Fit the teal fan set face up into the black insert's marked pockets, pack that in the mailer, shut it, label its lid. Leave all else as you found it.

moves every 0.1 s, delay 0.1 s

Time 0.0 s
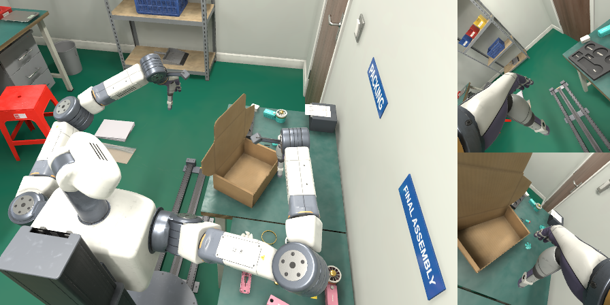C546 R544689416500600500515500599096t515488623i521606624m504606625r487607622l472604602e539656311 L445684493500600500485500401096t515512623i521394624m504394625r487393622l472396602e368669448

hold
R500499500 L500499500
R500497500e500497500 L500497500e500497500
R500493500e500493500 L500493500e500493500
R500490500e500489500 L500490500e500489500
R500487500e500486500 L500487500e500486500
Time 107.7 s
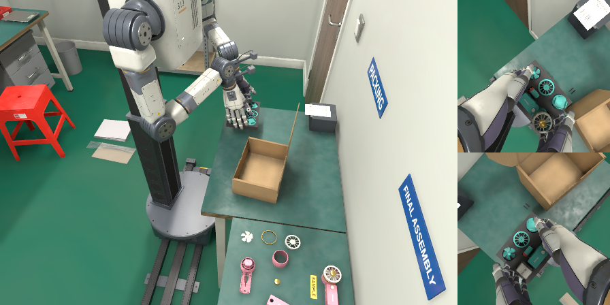C546 R515703510526570566514565425031t556604575i527644597m504655600r482647595l460623585e439676444 L515703511507570429465435432029t556396574i527359600m504346601r482354596l460377585e470655603

R506488467502502500500m501494507r501490511e497500480 L505488457498503500500i500497495r501508509
R506492466502502499500m501494507e495499479 L504492456498503500500i500497495m501506506
R506494465502502499500r501490511e494499477 L504495455497504501500i500497494m501506507
R506496465503502499500e493498477 L504496455497504501500i500497494
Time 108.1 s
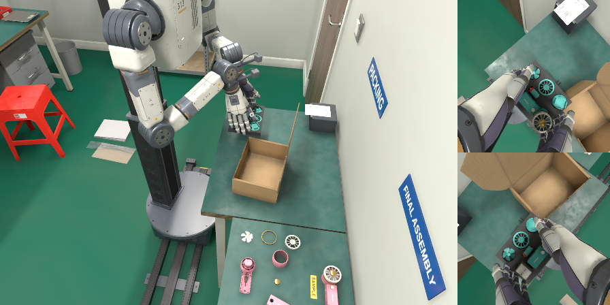C546 R517698494528571565511565425030t556604575i527644596m504654602r482646596l460623585e439676436 L518698496504571430463436433029t556396574i527358599m504346601r482354596l460377585e476666587

R506497465503502499500e496497472 L505497454497503500500i500497494
R506497465503503499500e497495470 L504498454497503500500i500500498r501509510
R506498465r501491509 L504499454497503501500
R506498465502502499500 L504499454497503501500i500500499e513507460
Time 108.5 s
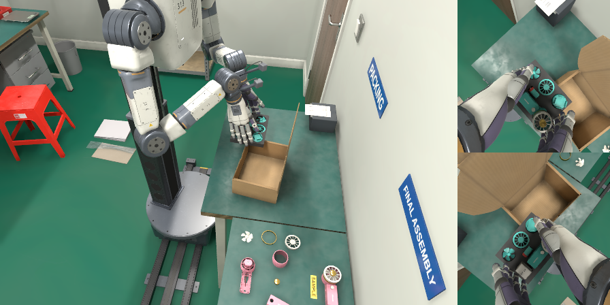C546 R520697478531570564509565424030t556604575i527644596m504654602r482646597l460623585e437675424 L520697480501571429460436435029t556396574i526357598m504346601r482354596l460377585e482673570

R506499465502503499500r502490510 L503499454497503501500i500500499r501510510
R506498465r502489510 L503498455497503500500i500500499m501507507
R506499465503502499500m501495505r502489511 L504498455497503500500i501497496
R507499465503502499500e493493479 L504499454497504501500i501495494
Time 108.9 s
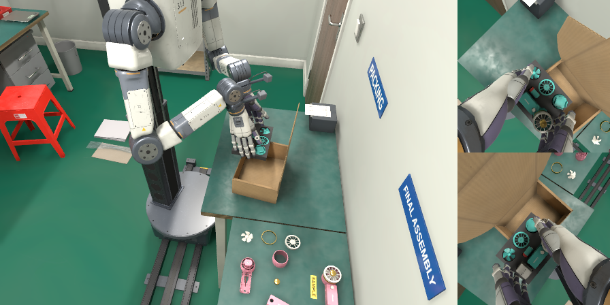C546 R522697461533571562506565424030t556604575i527644596m504654602r483646597l460623585e434672414 L523697463499571429458436436027t556396574i526361602m504347602r482355597l460377585e487675554

R506499467503503499500m501495505r501489511e494492480 L503499455i501495493
R506498474 L502499462497502501500i500496494
R504499483502501499500 L501498472497502500500i500497494
R503499494 L499498483i500497494
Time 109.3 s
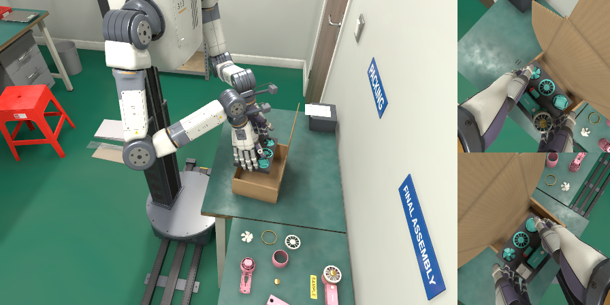C546 R525697445536570561503565424030t556604575i527644596m505653602r483646596l460623585e432669406 L525697447496571430456436438028t556396574i527358599m504347602r482355597l460377585e491674539

Rm501495506 Li500497494
Li500499499m501506506
R501499506
Rr501488512
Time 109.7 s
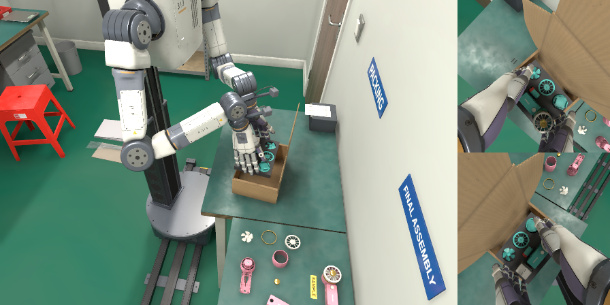C546 R525697443536571561502564424030t556604575i527644596m505654602r483645597l460623585e432668404 L526697444496571430455436438029t556396574i527357598m504347602r482355597l460377585e492674536

R502499505m500495505 L499499494i500499499r501510509
R506500503 L503499492e505499499
R511501502 L507500491i500499499m501506507
R515504502 L510504491r501510510
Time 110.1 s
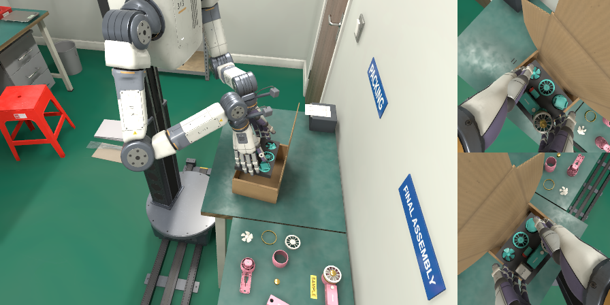C546 R526697442536571561502564423030t556604575i527644596m504653602r482645597l460623585e433668404 L526697444496571430455436438029t556396574i527357597m504347602r482355597l460377585e493674536

R514508502 L510508491m501505507r501511510
R510514503m501496504 L507514492r501511511
R506520504 L502519493m501505506
R503524506 L499523494m501506506
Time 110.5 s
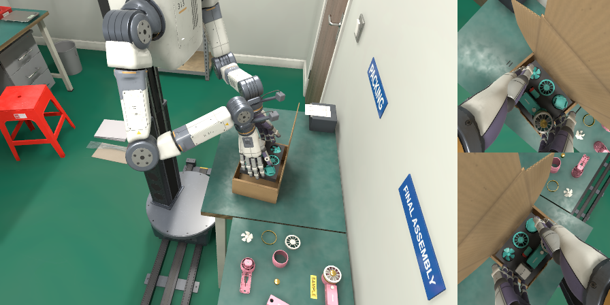C546 R531701440536571561502564424030t556604575i527644596m504653602r482645597l460623585e436669405 L531701442495571430455436438030t556396574i527356597m505346602r483356597l460377585e495673535

R502526506 L499525494m500505506r501510510
R503526506 L499526495e497501504
R503525506 L499526495m500505505r500509510e498501503
R503523507m501497504 L499523495e497501502
